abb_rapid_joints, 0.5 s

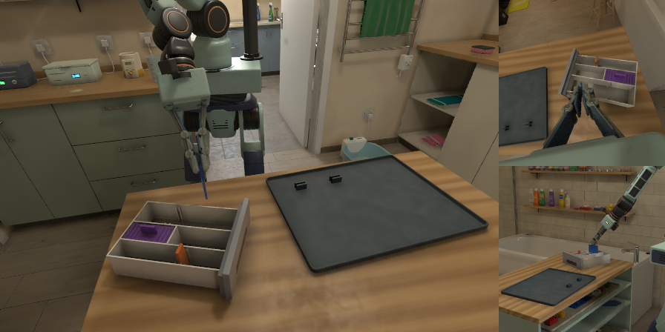R joints 47 36 49 132 34 -16 115, 549 27 958, 60 19 -78, 29 -96 0, 5. Torso joints 401. Base. Camera 984 144 1232, -83 -3 -55, -1 100 -5
MoveAbsJ [47.2,36.1,49.5,131.6,33.8,-15.6,114.8], vmax, fine, tool0;
g_MoveTo 4.7;
Set_torso [400.7];
Set_base [0.0,0.0,0.0];

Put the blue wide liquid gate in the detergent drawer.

MoveAbsJ [39.9,36.9,43.1,128.4,48.1,-27.0,121.0], vmax, fine, tool0;
g_MoveTo 0.0;
